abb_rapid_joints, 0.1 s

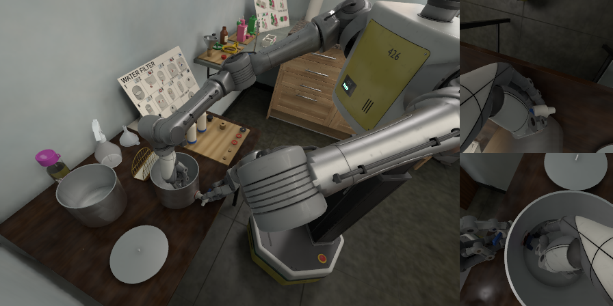R joints 65 10 -66 52 82 -82 3, 615 18 73, -62 -30 -73, 39 68 -61, 0, tips 27 86 101, 31 119 131, 5 43 70, -11 40 63. L joints 78 31 -131 112 8 -58 -9, 558 92 43, 90 17 -41, 30 44 85, 14, tips 16 -35 134, 25 -67 135, 6 -64 135, -11 -47 60. Torso joints 785. Base. Camera 573 485 710, -13 -67 -73, -99 10 9
T_ROB_R: MoveAbsJ [65.2,9.7,-65.6,51.8,82.4,-82.3,3.2], vmax, fine, tool0;
T_ROB_R: g_MoveTo 0.0;
T_ROB_R: Set_thumb [27.3,85.7,101.4];
T_ROB_R: Set_index [31.3,119.3,131.2];
T_ROB_R: Set_middle [5.3,43.5,70.1];
T_ROB_R: Set_ring [-10.6,40.3,63.3];
T_ROB_L: MoveAbsJ [77.8,30.7,-131.3,111.6,8.5,-57.8,-9.3], vmax, fine, tool0;
T_ROB_L: g_MoveTo 13.6;
T_ROB_L: Set_thumb [16.1,-35.5,134.2];
T_ROB_L: Set_index [25.2,-66.7,134.7];
T_ROB_L: Set_middle [6.0,-63.9,134.7];
T_ROB_L: Set_ring [-10.9,-46.8,60.4];
Set_torso [784.6];
Set_base [0.0,0.0,0.0];

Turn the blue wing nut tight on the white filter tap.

T_ROB_R: MoveAbsJ [65.9,8.7,-65.5,48.9,82.7,-82.4,1.5], vmax, fine, tool0;
T_ROB_R: Set_thumb [27.7,85.2,101.9];
T_ROB_R: Set_index [30.2,121.3,130.2];
T_ROB_R: Set_middle [5.7,43.2,69.3];
T_ROB_R: Set_ring [-10.5,40.2,63.4];
T_ROB_L: MoveAbsJ [76.4,29.7,-130.0,111.4,10.2,-62.0,-11.9], vmax, fine, tool0;
T_ROB_L: g_MoveTo 0.3;
T_ROB_L: Set_thumb [15.1,-63.0,123.1];
T_ROB_L: Set_index [23.0,-50.7,128.5];
T_ROB_L: Set_middle [6.5,-54.8,130.3];
